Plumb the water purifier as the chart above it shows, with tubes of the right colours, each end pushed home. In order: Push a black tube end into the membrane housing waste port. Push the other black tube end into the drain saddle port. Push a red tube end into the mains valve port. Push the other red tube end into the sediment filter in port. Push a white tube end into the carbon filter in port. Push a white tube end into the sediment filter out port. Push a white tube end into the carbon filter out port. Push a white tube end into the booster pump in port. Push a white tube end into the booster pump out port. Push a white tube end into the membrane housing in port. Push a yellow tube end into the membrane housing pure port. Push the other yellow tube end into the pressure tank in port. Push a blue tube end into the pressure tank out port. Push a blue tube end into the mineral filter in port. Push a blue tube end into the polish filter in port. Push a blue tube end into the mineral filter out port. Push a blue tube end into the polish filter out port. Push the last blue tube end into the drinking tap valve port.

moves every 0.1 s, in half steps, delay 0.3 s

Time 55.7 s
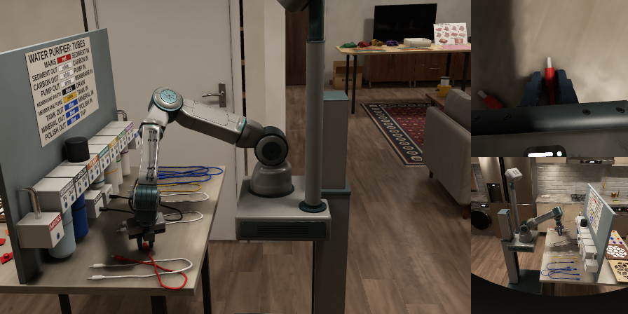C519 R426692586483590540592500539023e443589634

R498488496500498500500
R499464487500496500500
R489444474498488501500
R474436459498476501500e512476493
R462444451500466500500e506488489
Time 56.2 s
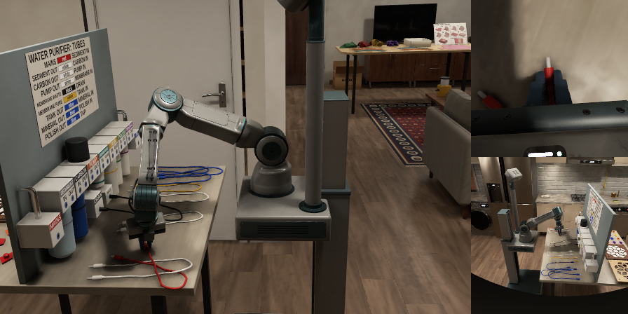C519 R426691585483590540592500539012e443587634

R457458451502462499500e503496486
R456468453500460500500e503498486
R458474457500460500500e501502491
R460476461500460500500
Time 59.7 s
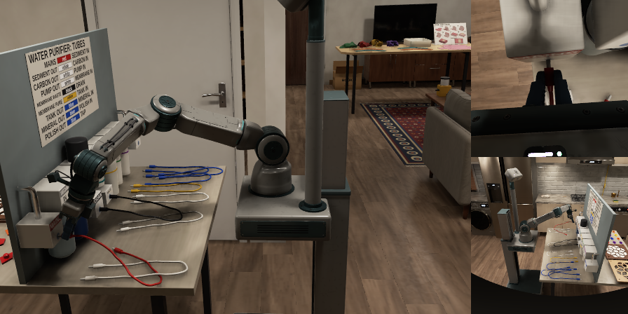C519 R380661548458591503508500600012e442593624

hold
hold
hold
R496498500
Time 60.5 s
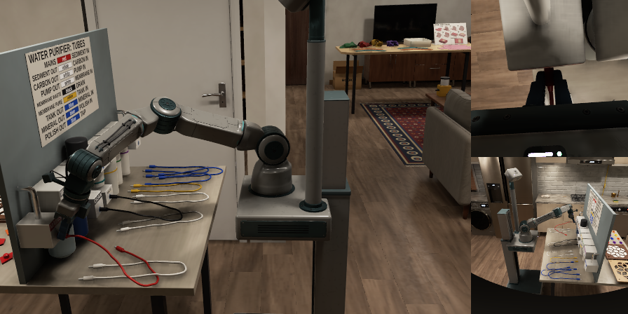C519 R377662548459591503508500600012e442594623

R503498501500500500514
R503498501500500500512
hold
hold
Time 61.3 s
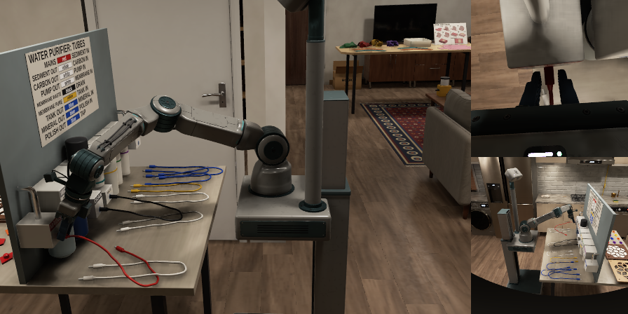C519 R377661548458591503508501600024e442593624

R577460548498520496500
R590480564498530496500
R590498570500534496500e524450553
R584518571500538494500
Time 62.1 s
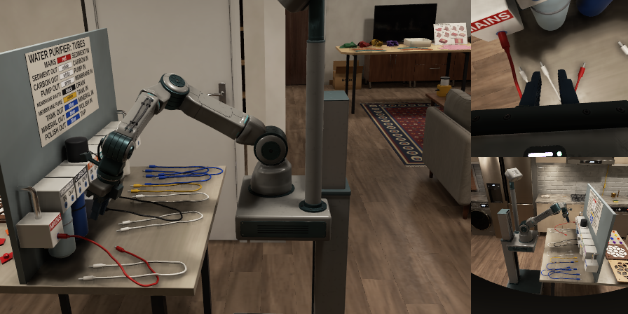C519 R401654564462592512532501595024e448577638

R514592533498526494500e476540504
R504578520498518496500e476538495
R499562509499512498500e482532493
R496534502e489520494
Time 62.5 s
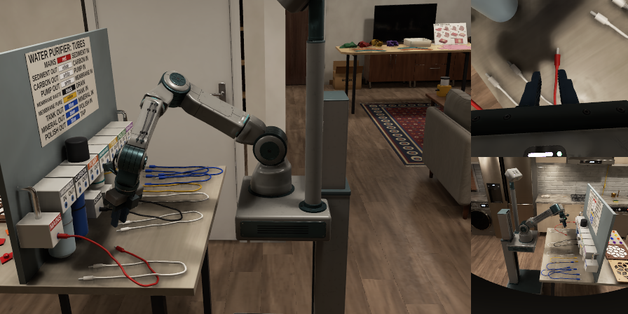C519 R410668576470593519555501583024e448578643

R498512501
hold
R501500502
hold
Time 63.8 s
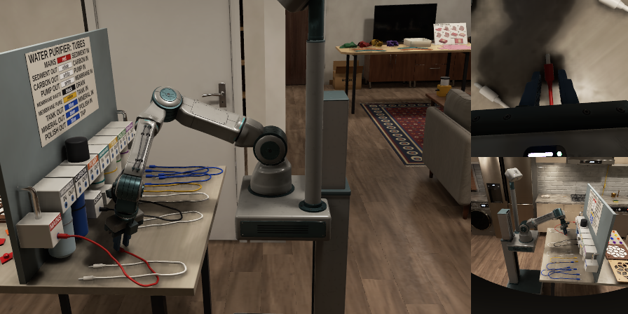C519 R408690581474594522563499578024e441590642

R500500500
hold
R500500500500500500476
hold
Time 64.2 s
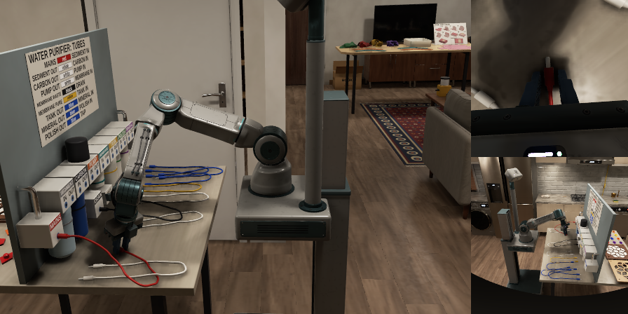C519 R407693582474594522563500578024e441592642

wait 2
R500496500
R503476497
R503452492500496500500
R496426484500486500500e516464508
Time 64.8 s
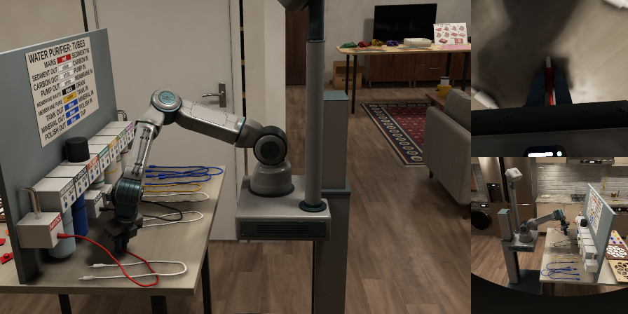C519 R407692582474594522563500578012e441592642

R484414478500476500500e518464512
R477414477500468500500e518468512
R474420474500464500500e515472511
R472426475500462500500e513478510
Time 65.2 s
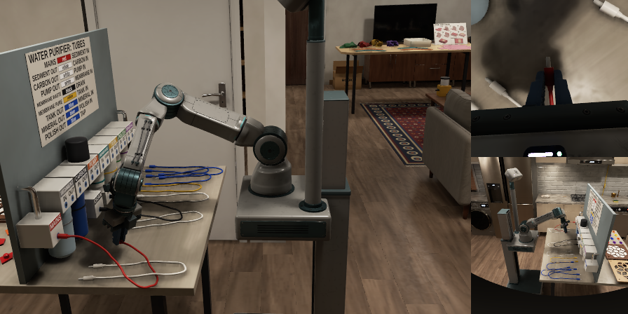C519 R406682579472594520558500581012e443587643

R469428474500462500500e510484509
R469428474500462500500e508488508
R467426473500464500500e506490504
R463428474500468500500e504492498
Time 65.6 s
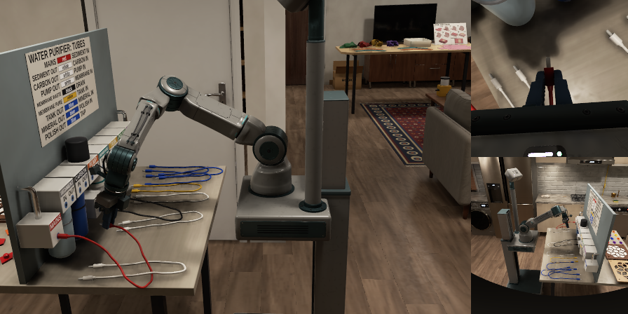C519 R400664573468594511533500595012e446581645

R460434478500476500500e501498491
R459452485500486500500
R460474493
R475490497
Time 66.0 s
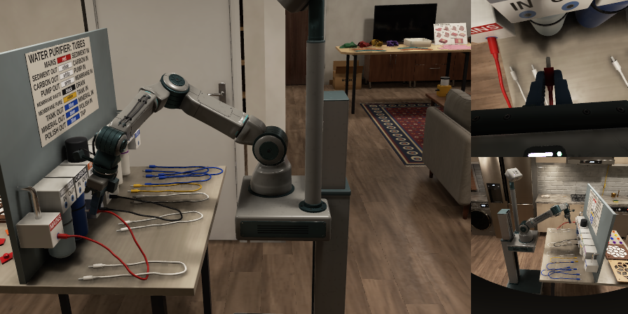C519 R393650568466594504511500599012e447579645

hold
hold
hold
hold
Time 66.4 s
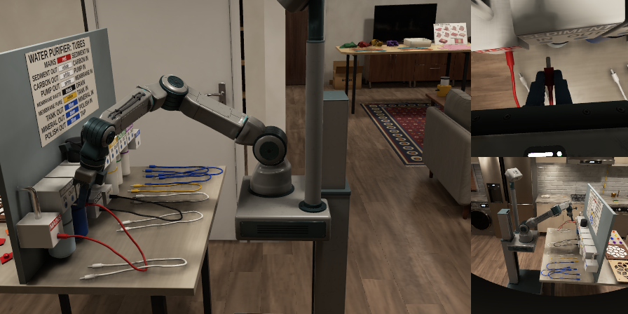C519 R387646567466594503509500600012e447580643

hold
R500500500
R496500500
R487502499
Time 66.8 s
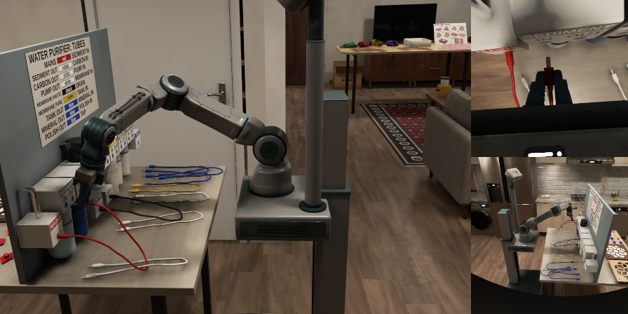C519 R387646567466594503509500600012e447580643

R480502500
R480502500
R481500501
R484500503
R482500503
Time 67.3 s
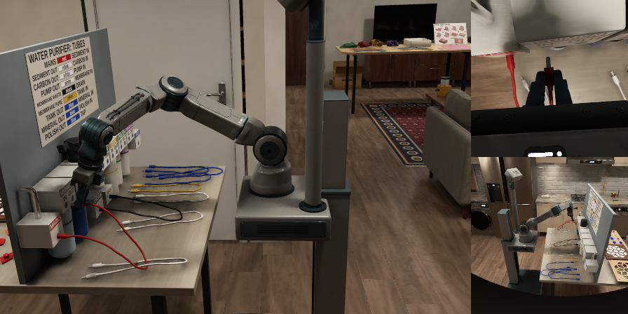C519 R385647567466594503509500600012e446581642

R481500501
R477500503
R473500503e492516497
R476500504
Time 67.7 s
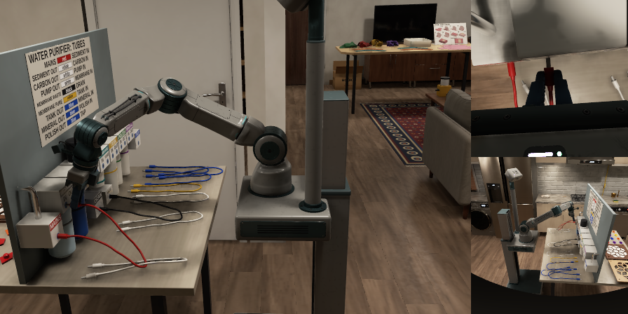C519 R382647567466594503509500600012e445582641

hold
hold
R487500501
hold
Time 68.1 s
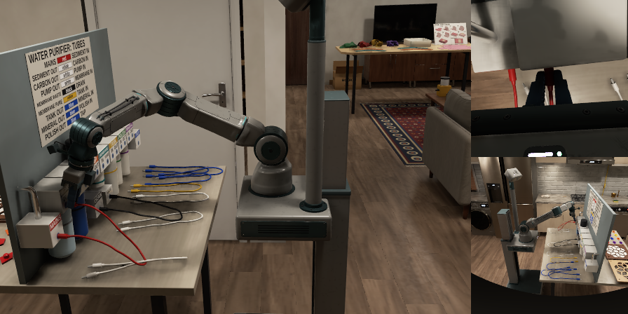C519 R379647567467594503509499600012e444585640

hold
R494500500
R502500499
R504500500
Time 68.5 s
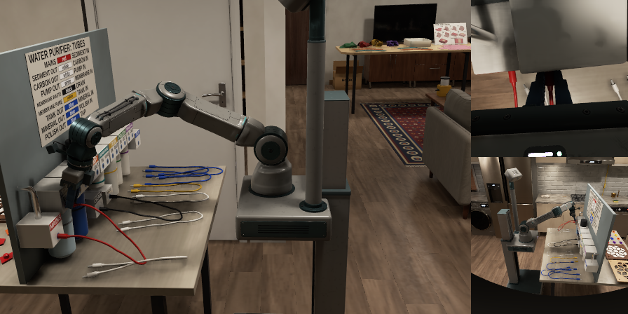C519 R379647567467594503508499600012e444585640

hold
R503498501500500500500
hold
hold
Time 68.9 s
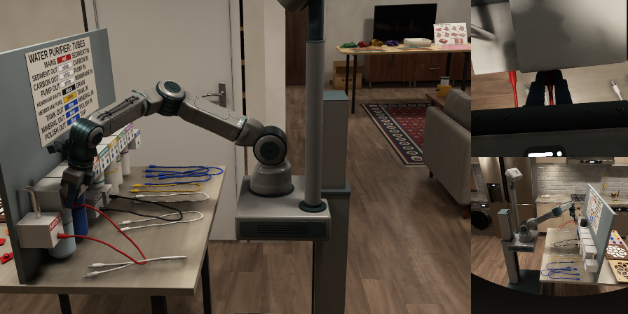C519 R379647567466594503508500600012e444584641

R503500501500500500514
R503500501500500500511
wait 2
R504488500
R514468503
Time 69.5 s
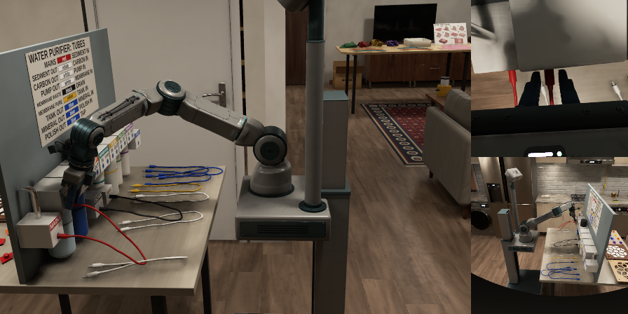C519 R379647567465594503508500600023e444584641

R531452513500498500500
R555452533500496500500e530454550
R570468553500494500500e536452574
R577490565500492500500e540456585
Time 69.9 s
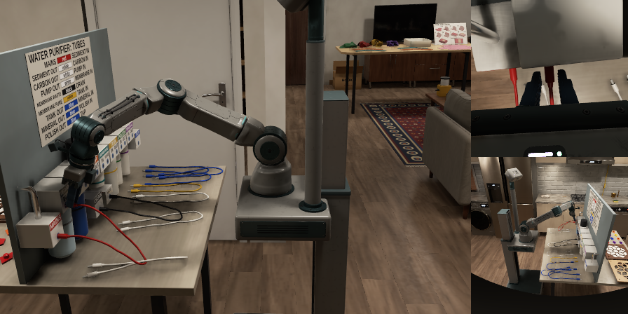C519 R381643568466594503508500600023e447580642

R570522564500492500500e536470580
R557558552500490500500e521492565
R536584535500490500500e501514543
R518602516501490497500e483532520
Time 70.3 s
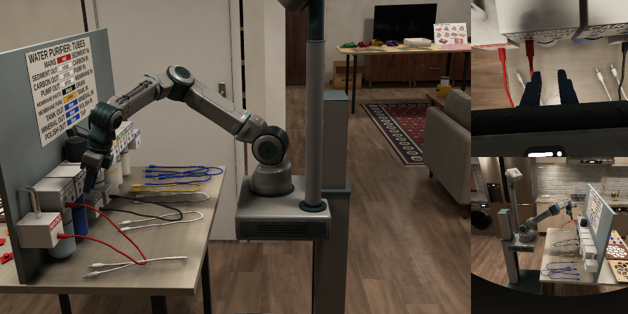C519 R395638578465594501504500600023e454572658

R506606498501490497500e470544500
R500606478500488500500e461552484
R497596458500488500500e457554466
R494582435500490500500e457556444
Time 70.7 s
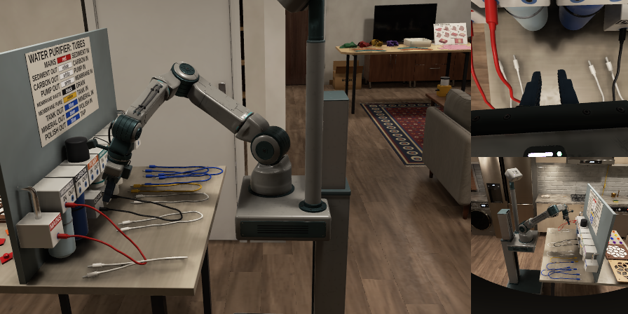C519 R401653584465594499498500600023e454574664

R493564421500492500500e462552431
R493548416500494500500e470546428
R494532424500494500500e478536433
R495524437e485528443
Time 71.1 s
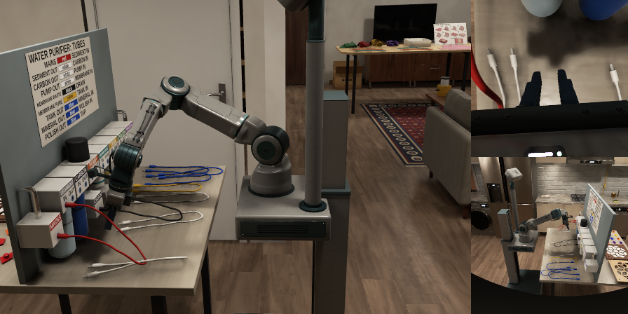C519 R400674575466594496490500599023e443588653

R496516454e490520461
R499508477
hold
hold
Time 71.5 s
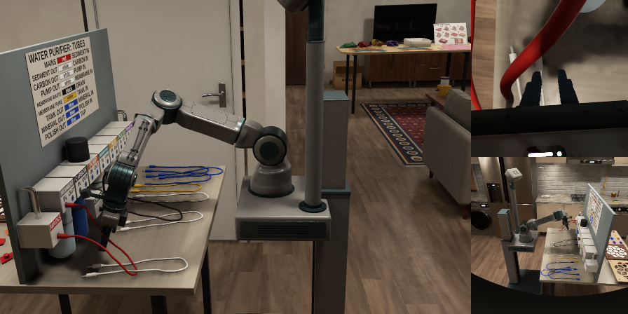C519 R399680560466594495486500599023e440594642

R500502500
R495520498500498500500
R491538495
R487548495500498500500
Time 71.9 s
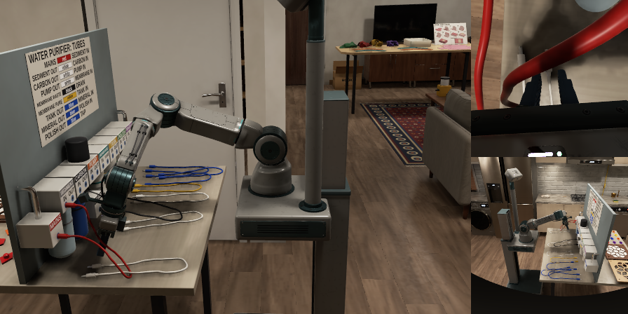C519 R399681559466594495486500599023e440594641

R487544495500498500500
R486534497
R491526499e493524494
R496514500
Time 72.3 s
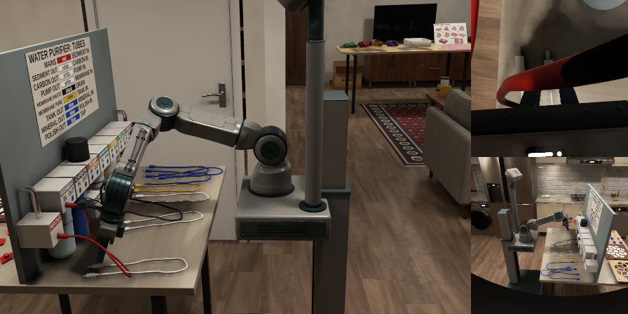C519 R397688558466594494485500599023e438599639

hold
hold
hold
hold
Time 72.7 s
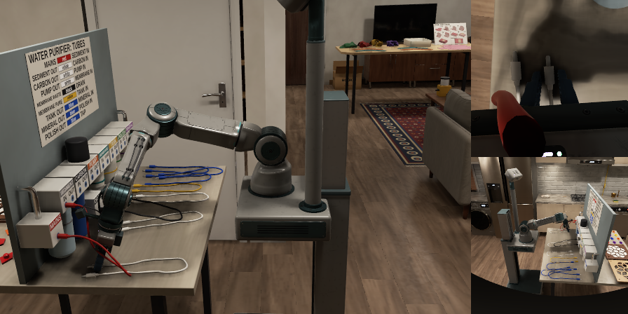C519 R396693558466594494485501599023e437602639

R500500500502500499476
hold
hold
hold
R501488502
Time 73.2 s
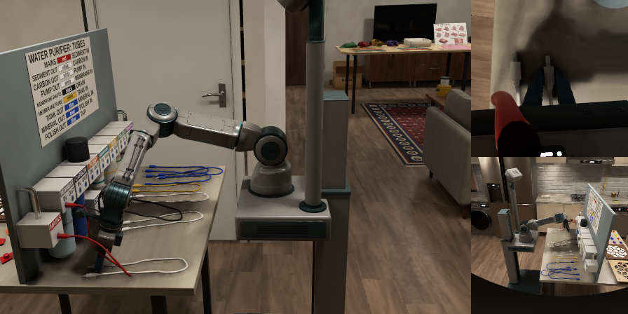C519 R396692558466594494485501599013e437602639

R506464504
R509442522500502500500
R513430551500506500500e519448551
R514432579500512500500e523446571
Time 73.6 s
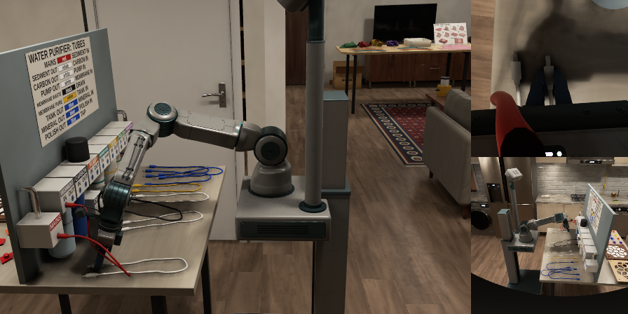C519 R396690558466594495484500599012e438600639

R514438594500514500500e529444579
R508438596500516500500e536444576
R502432592502518499500e540446568
R493420581502518499500e542448554
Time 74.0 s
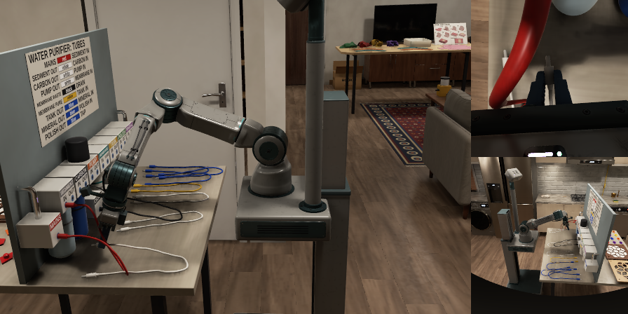C519 R399676571465594497491500600012e443589651

R485408563502516499500e541448541
R479408548500514500500e536458528
R472414538500510500500e527468519
R469434528500508500500e515482511
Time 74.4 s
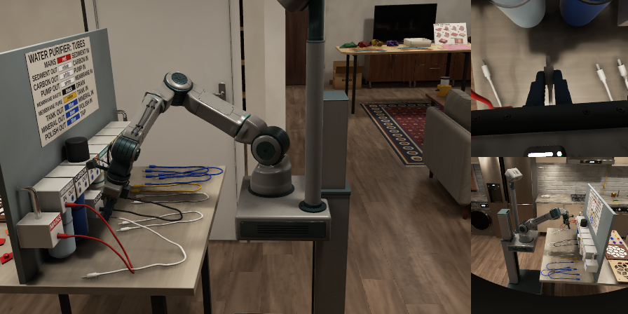C519 R398661587465594501503500600012e451578663

R463458520
R470482511
R482494503
R496498500
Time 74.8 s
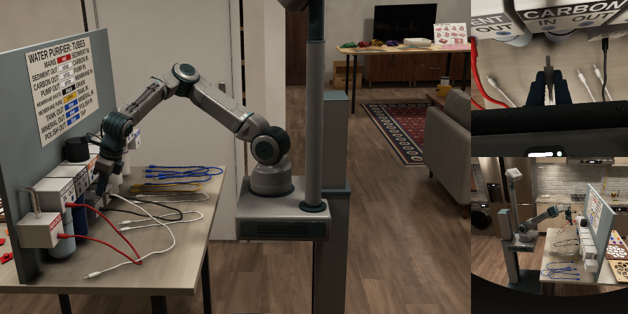C519 R391647593465594503509500600012e455574666

hold
hold
hold
R494502500
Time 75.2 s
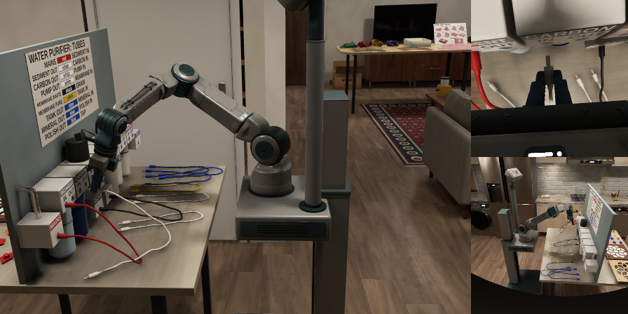C519 R389646594465594503508500600012e454574666

R486504504
R482504503
R482500503
R483500501
R483500501
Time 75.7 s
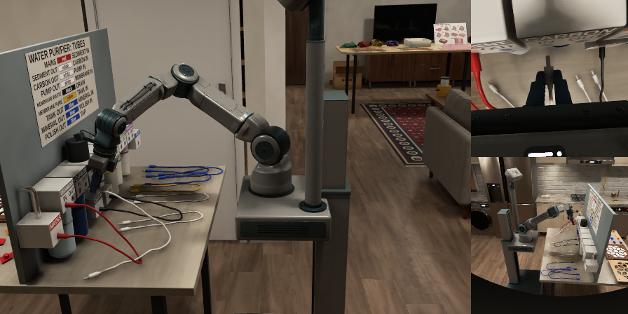C519 R387647594465594503508500600012e453575665

R481500501
R479500502
R476500504e490514496
R475500502e490516496
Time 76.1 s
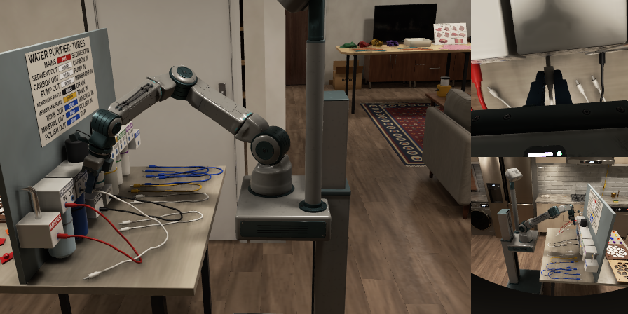C519 R384647594465594503508500600012e452576664

R477500503501500502500
R481500501
hold
hold
